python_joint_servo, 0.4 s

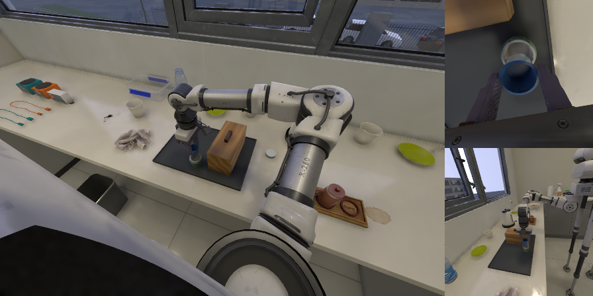R joints 10 107 -94 111 -76 81 3, 563 331 119, 1 0 -100, -99 -11 -1, 44. Torso joints 561. Base. Camera 240 35 599, 59 30 -75, 45 -89 0
arm.servo_j([0.180, 1.859, -1.633, 1.945, -1.330, 1.407, 0.059])
arm.gripper.move(0.044)
torso.move(0.561)
base.move(0.000, 0.000, 0.000)

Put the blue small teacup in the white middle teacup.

arm.servo_j([0.186, 1.848, -1.649, 1.955, -1.346, 1.397, 0.061])
arm.gripper.move(0.035)
